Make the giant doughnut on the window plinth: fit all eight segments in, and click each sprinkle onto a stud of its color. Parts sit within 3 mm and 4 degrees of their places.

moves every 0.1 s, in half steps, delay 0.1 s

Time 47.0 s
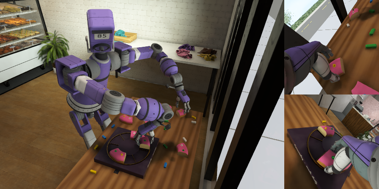C531 R510698452499600500401499487050t516513625i524579625m506579625r490543556e470625440 L578703539500600500442500582069t515495624i524412625m506411625r490460566e531622616

R498508500 L498528500t500497500i500503500m500503500
R500506500e502496502 L500514500t500495500i500505500m500505500
R500506500t501523496i499489498m500489497 L500508500t500495500i500505500m500505500
R502506500t500508499i500496499m500496499 Lt500495500i500505500m500505500
R500506500t500499500i500501500m500501500 Lt500496500i500505500m500505500
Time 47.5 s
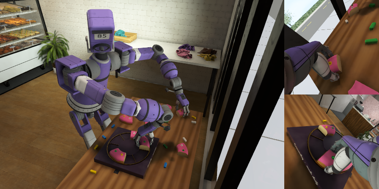C531 R510700452499600500401499487051t515513625i524579625m506579625r490543556e471625441 L578708539501600500442501582059t515490624i524417625m506416625r490460566e531623615

R500506500t500499500i500501500m500501500 Lt500496500i500505500m500505500
Rt500499500i500502500m500502500 Lt500496500i500505500m500505500
Rt500498500i500502500m500502500 Lt500499500i500501500m500501500
R500502500t500494500i500505500m500506500r500499501 Lt501488499i499504500m500504499r500500499
Rt500493500i500507500m500510500r500499505 Lt501477496i499510498m500509497r500500497
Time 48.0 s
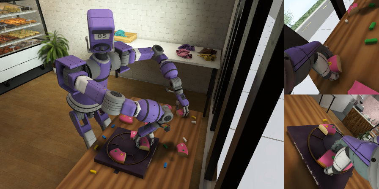C531 R510701452499600500401499487057t515510625i524582625m506582625r490543556e471626441 L578708539501600500442501582053t515489624i524421625m506421626r490460566e531623615

Rt500496500i500505500m500510500r500499505 Lt502470494i498514498m500513496
Rm500508500r500499505 L500498500t502472494r500500497
R498498500m500505500r500499505 L500492500t502470493i499516497m500515496r500500497
R498492500r500498504 L500482496498502500500
R500484500498502498500t500501500m500499500r500499503 L497468480500508500500r500500497
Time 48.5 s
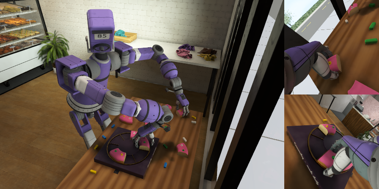C531 R510701452499600500401499487071t515505625i524588625m506593625r490541564e470625441 L578707539501600500442501582049t515486624i524421625m506421625r490460561e531622616

R498476498m500496500 L491458461500516500500
R496470496500508500500m500495500 L483454433500530500500r500499497e522488472
R491464491502516500500 L474456410500540500500e533486454
R483468483500530500500 L465464395500548500500
R474474476500544500500 L454474392500552502500r500499499
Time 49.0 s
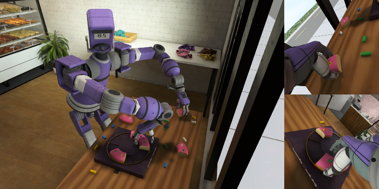C531 R508694451500600500400500496068t515505625i524588625m506589625r490540566e467621437 L573697524501600499464501593049t515486624i524422625m506421625r490459557e537620607

R470480472500554500500 L447480394500556500500
R466486470500560500500e455492459 L439484397500558500500
R466490468502562500500e449494458 L431488403500560500500
R468488468502562500500e445494460 L422490406500564500500
R470490470500562500500e445498462 L418492414500566500500
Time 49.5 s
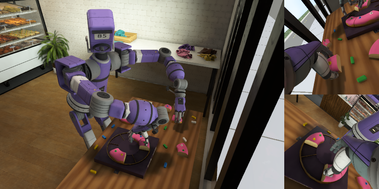C531 R500689443500600500411500545068t515505625i524588625m506588625r490540566e455620426 L558692497500600500515500599049t515486624i524422625m506421625r490458556e546621586

R472490470500562500500e442498464 L415490424500568500500
R474490470500562500500e438498466 L411492433500570500500
R474488468500562500500e436496469 L406490441500572500500
R474490466502562500500e434496473 L403490453500574500500
R476490466502560500500 L407488461498576500500
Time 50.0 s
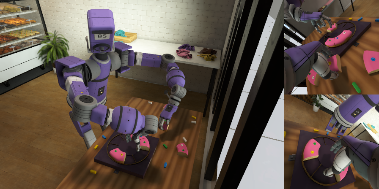C531 R493686435500600500449500586068t515505625i524588625m506588625r490540566e438619418 L535690479500600500570500571049t515486624i524422625m506421625r490458556e548624563

R478490466500562500500 L406492471500578500500e488506411
R478490464500562500500 L407490479500580500500e484502411
R477488462500562500500 L413488490500584500500e478500412
R477488460500560500500 L416488496500586500500e472500414
R479490460500560498500 L424490501500586500500t503470493r500499499e468498416
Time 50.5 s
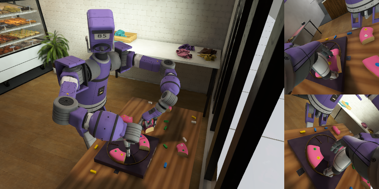C531 R488684426499600500502500600068t515505625i524588625m506588625r490540566e420618413 L511687473500600500600500506049t515486624i524422625m506421625r490458556e543625540

R477492458500560500500 L426488503500590500500e462496415
R475492458500560500500 L434488503500590500500e458494417
R477490458500558500500 L440490502500590500500e452492418
R477494460500554498500 L444498500500592500500e446496420
R478494464500546498500 L448506496500588500500e441498426
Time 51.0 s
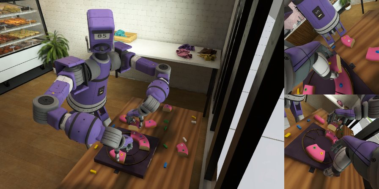C531 R482681415500600500553500585068t515505625i524588625m506588625r490540566e402617413 L493684474499600500573500432049t515486624i524422625m506421625r490457555e532624519

R480498469500542500500 L454524493500580500500e440522438
R482498471500536500500 L465538491500564500500e447538452
R486500477500528500500 L476546492500542500500e462540471
R489504483500520500500 L488544495500522500500e475538486
R495504490500512500500 L496532498500508500500e486532497
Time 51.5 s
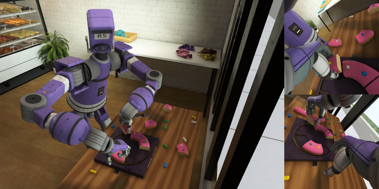C531 R477681407500600500578500563068t515505625i524588625m506588625r490540566e393616415 L484692472499600500524500403049t515486624i524422625m506421625r490457555e520632508

R496504496500506500500 L498522500e494526502
R498504498 Le498514502
L500502500498500498500
hold
hold
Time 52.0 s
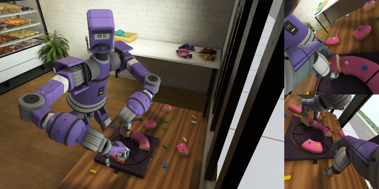C531 R476682406500600500580500560068t515505625i524588625m506588625r490540566e392617415 L483696472500600500522500402049t515486624i524422625m506421625r490457555e519635509

L500506498
L500512498500502500500
L500514496
L500512496
L500508498
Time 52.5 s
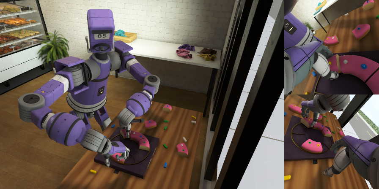C531 R476682406500600500580500560068t515505625i524588625m506588625r490540566e392617415 L483699471500600500521500402049t515486624i524422625m506421625r490457555e518637508

L500506498498500500500
L500506500
L500508500t503477496i498512499m499511498
L500508500t501492500i499504500m500504500
L500506500t500501500i500499500m500499500
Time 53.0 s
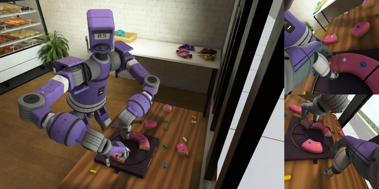C531 R476682406500600500580500560068t515505625i524588625m506588625r490540566e392617415 L483701471500600499521499402050t516486624i524421625m506421625r490457555e518637508

L500504500
L500504500t500501500i500498500m500498500
Lt500501500i500498500m500498500
Lt500506500i500495500m500494500r500501502
Lt500509500i500492500m500491500r500501505
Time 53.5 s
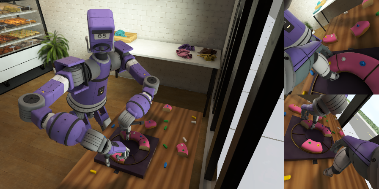C531 R476682406500600500580500560068t515505625i524588625m506588625r490540566e392617415 L483701471500600499521499402056t515489625i524418625m506418625r490457555e518638508

Li500494500m500494500r500501505
Lt500502500m500498500r500501505
R502498502 Lt500499500r500501505
R503496508500498500500 L500494500t500498500r500501505
R509496517500494500500 L500484502r500501503
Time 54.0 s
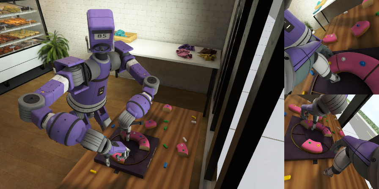C531 R477682407500600500580500560068t515505625i524588625m506588625r490540566e392617415 L483701471500600499521499402069t515496625i524412625m506411625r490459564e518638508

R516498535500486500500 L504466506500498500500
R526502556500478500500 L511452513500496500500
R536504579500470500500e539496493 L530446530500492500500e544454527
R543508595500464500500e553494492 L550448554502486500500e565444551
R547510604500460500500e565498493 L569468575502478500500e579460578
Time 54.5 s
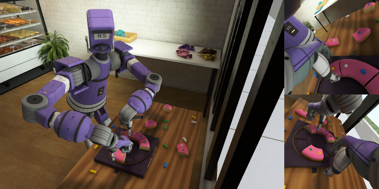C531 R483682420500600500568500573068t515505625i524588625m506588625r490540566e400616413 L487691475500600499525499403068t515495625i524412625m506411625r490460566e527629514

R546514608500458500500e575504493 L582490588502474500500e581484602
R545514603500458500500e580504498 L584504592502474500500e570496611
R547512606500458500500e590504502 L587506594500474500500e562496621
R547514604500460500500e594508509 L583510594500474500500e548498620
R547516606500460500500e599512517 L585512594502474500500e537496623
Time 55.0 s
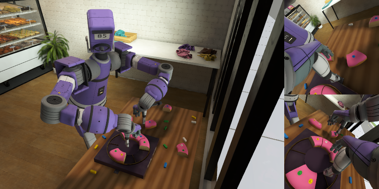C531 R495685448500600500536501593068t515505625i524588625m506588625r490540566e422617413 L508689498500600499546499411068t515495625i524412625m506411625r490460566e544627543

R549514606502458500500e604512526 L585510594502474500500e526494620
R547514604502460500500e604512533 L584510592502474500500e516494615
R547514604500460500500e605516542 L584510592502474500500e506494611
R547514606500458498500e605518552 L585510594500474500500e498492608
R547516604500460498500e602520561 L584510592500474500500e491492598
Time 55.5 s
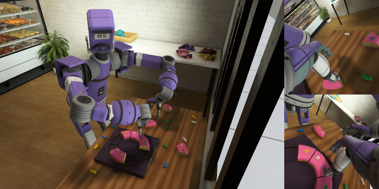C531 R507689475499600500500500600068t515505625i524588625m506588625r490540566e450621423 L530692523500600500566500425068t515495625i524412625m506411625r490460566e548625574

R545518601500460500500e597522571 L584512592502474500500e486494587
R543520593500464500500e589522577 L580512588502476500500e485494573
R536522581500468500500e571522573 L571514579502478500500
R529522564500474498500e556520564 L561512567500482498500
R521520548500482498500 L546512551500486498500
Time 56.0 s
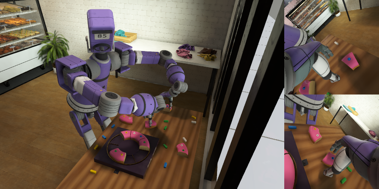C531 R518694499499600500467500594068t515505625i524588625m506588625r490540566e471626442 L551695545499600500581501441068t515495625i524412625m506411625r490460566e544624592

R512518527500490500500 L530512532500490498500
R505512510500496500500 L515510515
R502508502 L506506506
hold
L500500500
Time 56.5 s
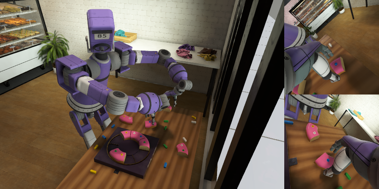C531 R520698505500600500461500592068t515505625i524588625m506588625r490540566e474629446 L556697552500600500584500446068t515495625i524412625m506411625r490460566e543624594

hold
hold
R500504502500498500500 L498506502502498500500
R500510506 L493512508
R498514506500498500500 L493516510
R498516506 L495518508
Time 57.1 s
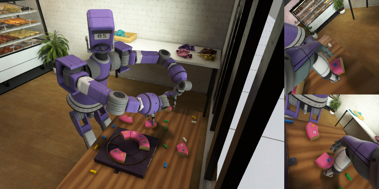C531 R520699505500600500460500592068t515505625i524588625m506588625r490540566e474630447 L556699553500600501585500447068t515495625i524412625m506411625r490460566e543625595

R500528504 L496528506500498502500
R500538502 L496538504
R500536502500498500500 L498534502
R500526500t500502500i500497500m500497500 L500526500t500498500i499503500m500503500
R500514500t500504500i500495500m500495500 L500514500t500496500i499505500m500505500
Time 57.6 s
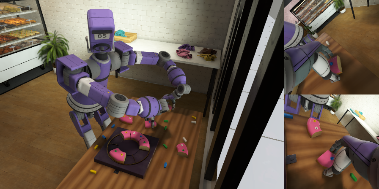C531 R520707506500600500459500591066t515506625i524587625m506588625r490540566e475635449 L555707554499600501585501447067t515495625i524412625m506412625r490460566e543628593

R500508500t500504500i500495500m500495500 L500508500i500505500m500505500
Rt500504500i500495500m500495500 Lt500496500i500505500m500505500
Rt500504500i500495500m500495500 Lt499496500i500505500m500505500
Rt500504500i500495500m500495500 Lt499496500i500505500m500505500
Rt500499500i500495500m500495500 Lt500496500i500505500m500505500
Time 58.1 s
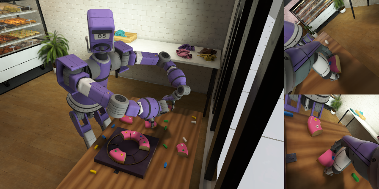C531 R520708506500600500459500591054t515510625i524580625m506580625r490540566e475636449 L555708554499600501585501447054t515489625i524420625m506420625r490460566e543629593

Rt500505500i500498500m500498500 Lt500501500i500501500m500501500
Rt501518498i499494499m500494498r500500498 Lt501490499i500504499m500504499r500500499
R500498500t502529495i499489498m500490497r500500497 Lt501478497i499509499m500509498r500500497
R500490500t502530494i499487498m500487497r500500497e500488496 Lt502469494i499513498m500513496
R498480498500502500500t502530493i499484497m499485496r500500497e499480492 Lt502472494i499514498r500500497
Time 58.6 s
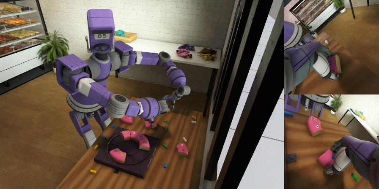C531 R520707506500600500459500591050t516513624i524579625m507579625r490540563e475635449 L555708554499600501585501447050t515487624i524422625m506422625r490460563e543629593

R496464496500504500500m499484496r500500497e493474481 Lt502470494i499517497m499516496r500500497
R491448489500510500500t502530494r500500497e486466469
R478434476500522500500r500501497e466454443 Li498516497r500500497
R465426459500536500500e443444422
R446440440502550500500r500501497e414446408 Lr500499497
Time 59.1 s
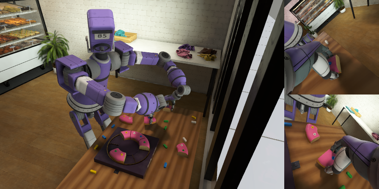C531 R516693501500600499474501597050t515513624i524578625m506578625r490541558e468624438 L555708554499600501585501447049t515487624i524423625m506423625r490460559e543629593

R435456427502564500500e391448404
R426470418500572500500e370450409
R422486418502574502500r500501499e365456426 Lr500499499
R420492414502576502500
R420496416502576502500
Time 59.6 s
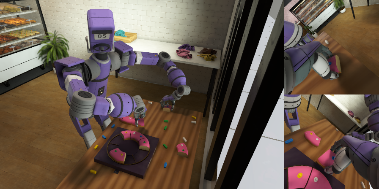C531 R497687480500600500535500594050t515513624i524578625m506578625r490543556e435612416 L555708554499600501585501447049t515487624i523423625m506423625r490458556e543629593

R420498416502578502500 Lm500515496r500499499
R424498418502576502500e339506486
R422502416502578502500e329536504
R424508416500576502500
R430516419498570502500
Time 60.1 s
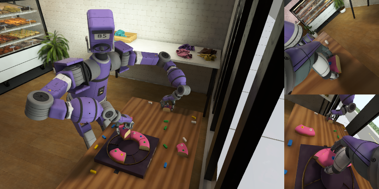C531 R477687458500600501587499549050t515513624i524578625m506578625r490543556e393615415 L555708554499600501585501447049t515487624i523423625m506423625r490457556e543628593

R437526429498562502500
R454536449500546502500
R472538468500528500500
R487530483500514500500
R495520492
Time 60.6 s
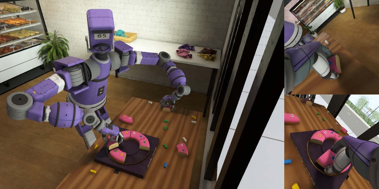C531 R466695446500600501599500515050t515513624i524578625m506578625r490543556e375620421 L555708554499600501585501447049t515487624i523423625m506423625r490457556e543628593

R500510498498502502500
hold
R500500500500500500500
hold
hold
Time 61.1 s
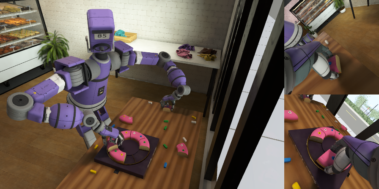C531 R466696446500600501599500514050t515513624i524578625m506578625r490543556e376620421 L555708554499600501585501447049t515487624i523423625m506423625r490457556e543628593

R502506500498500500500
R504512500496498500500
R504514500
R502512498
R502508500
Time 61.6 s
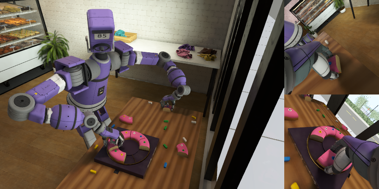C531 R467699446500600499599500515050t515513624i524578625m506578625r490543556e378620420 L555708554499600501585501447049t515487624i523423625m506423625r490457556e543628593

R500506500
R500506500
R500508500t502523496i499489498m500489497
R500508500t500508500i500496500m500496500
R500506500t500499500i500501500m500501500
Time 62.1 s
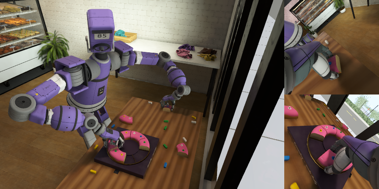C531 R467701446500600499599500515051t515512624i524578625m507579625r490543556e379621420 L555708554499600501585501447049t515487624i523423625m506423625r490457556e543628593

R500506500t500499500i500501500
Rt500499500i500502500m500502500
R500502500t500498500i500502500m500502500
Rt500495500i500505500m500505500r500499502
Rt500494500i500507500m500509500r500499505
Rt500496500m499510500r500499505
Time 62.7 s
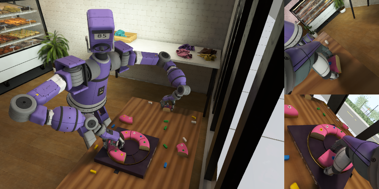C531 R467702446500600499599500515061t515507625i524584625m507583625r490542557e379621419 L555708554499600501585501447049t515487624i523423625m506423625r490457556e543628593

Rt500499500m499508500r500499506
Rr500499505
Rr500499504 L498492498
R500498500 L496482494500498500500
R500494500m501500500 L489470479500490500500
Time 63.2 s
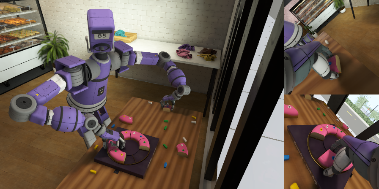C531 R467702446500600499599500515070t515505625i524588625m506592625r490540565e379621419 L555707553499600501585501447049t515487624i523423625m506423625r490457556e543628593

R500490500m501497500 L481462461500480500500
R498488500t500501500m500496500 L469460436500466500500e507488484
R498486498m500497500 L456462413500454500500e510490475
R498482498500498500500 L449470398500448500500e510496469
R498480498 L448478392500446500500e511500465
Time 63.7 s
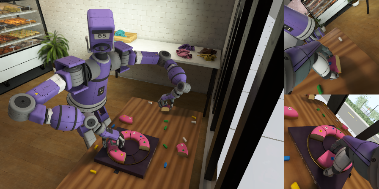C531 R466699446500600499599500515068t515505625i524588625m506589625r490540566e377620420 L547698538500600501596501472049t515487624i523423625m506423625r490457556e545626589

R494478496500496500500 L446482390500446500500
R493474491500494500500 L444484388498444500500
R489472487500492500500 L444484388498442500500
R487472485500488500500 L444486388498442500500e507502460
R483474483500486500500 L446486390498444500500e507496456
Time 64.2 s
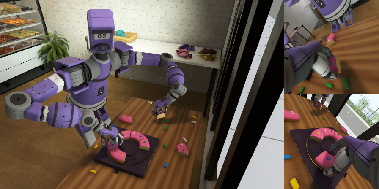C531 R464692444500600499598500520067t515505625i524588625m506589625r490540566e371619423 L533693510500600501598500522049t515487624i523423625m506423625r490457556e547627579

R479474478500484500500 L446486388498444500500e505496452
R476476476500482500500 L444486388498444500500e506494446
R476478474500480500500 L444486388498442500500e504488438
R476482474500480502500 L446486388498442500500e501482430
R476482474500480500500 L446484388496444500500e498474422
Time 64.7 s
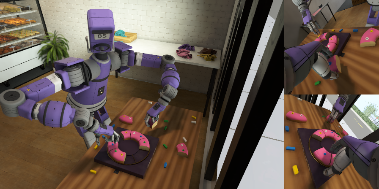C531 R459686438500600499594500535067t515505625i524588625m506589625r490540566e365620428 L519690481500600501575499566049t515487624i523423625m506423625r490457556e548624563

R476486476502482500500 L444486388496444500500e491468407
R477488478502482500500 L442486388498444500500
R479488478500482500500 L442484386498444498500
R481492481500484502500 L444490386498444498500
R483494483500488502500 L446496386496442498500
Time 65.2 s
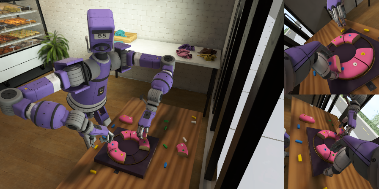C531 R453682432500600500586500550067t515505625i524588625m506589625r490540566e362620430 L505686453500600501535499594049t515487624i523423625m506423625r490457556e543617537

R485494485500488500500 L446506388496442500500
R485496487500490500500 L449522398498448500500t501470493
R487498487500492500500 L460534417498458498500e436534415
R491502491500494500500 L472542444498472498500e450532442
R494504494500494500500 L486542469498484498500e468530470
